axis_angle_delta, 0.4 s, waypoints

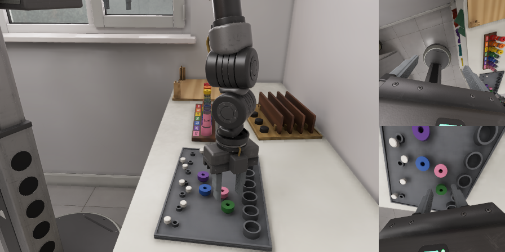R 25 -706 56, 0 0 -100, 79 -62 0, 45. L 457 10 418, 0 0 -100, 0 -100 0, 110. Camera -478 -911 473, 77 47 -42, 52 -85 0

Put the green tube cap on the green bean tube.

right position: -0.9 -0.6 -1.1; rotation: 0.39 0.32 0.86 0.4
left position: 0.0 0.0 0.0
